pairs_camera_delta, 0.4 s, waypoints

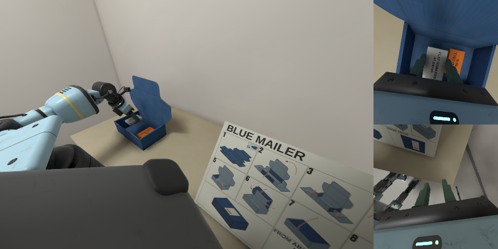R 308 261 2, 16 67 73, 98 1 -22, 31. L -295 -39 703, 28 51 81, 78 37 -50, 48. Base. Head 59 36. Camera 478, 0 -81 -59

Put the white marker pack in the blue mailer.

R: position x=+0 y=+0 z=+0 | L: position x=+8 y=+47 z=+46 rotation rx=+0.3 ry=-0.1 rz=+0.2 grip=-10 | base forward=+0 left=+0 turn_left=+0.0
